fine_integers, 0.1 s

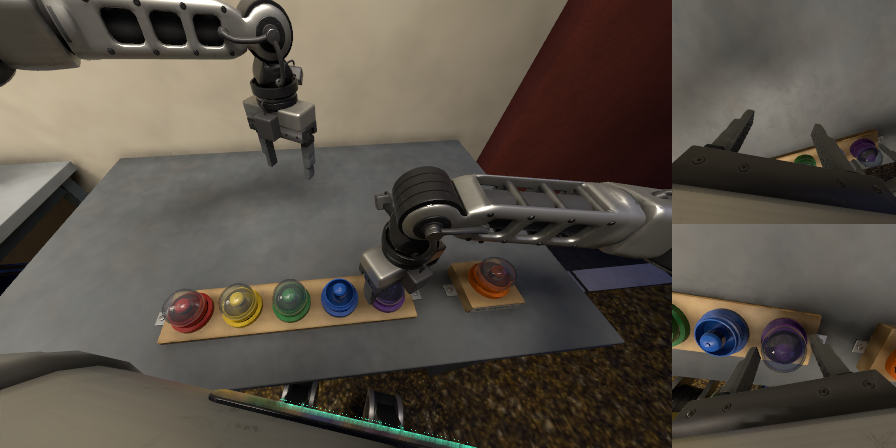R 296 -50 52, 0 0 -100, 61 -79 0, 70. L 469 170 156, 0 0 -100, -30 -95 1, 80. Base. Head 10 51. Camera 115 13 429, 62 11 -77, 18 -98 0
29551,-4999,5162,29738,10080,12,6961,46946,16987,15615,31010,-4717,-37,8026,0,0,0,1760,8846

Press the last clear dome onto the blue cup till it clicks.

29553,-5002,5206,29738,10078,21,6961,46944,16984,15649,31010,-4716,-29,8026,-7,-2,-1,1734,8834
